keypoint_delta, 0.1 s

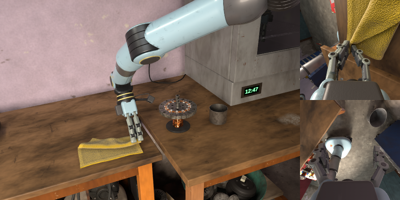R 920 468 900, 0 100 0, 91 0 -41, 104. L -84 589 860, 21 85 -49, -25 53 81, 4. Camera 1528, -3 45 89, 100 6 0

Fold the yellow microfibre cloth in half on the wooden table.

R500500500 L502504496495509515505489484
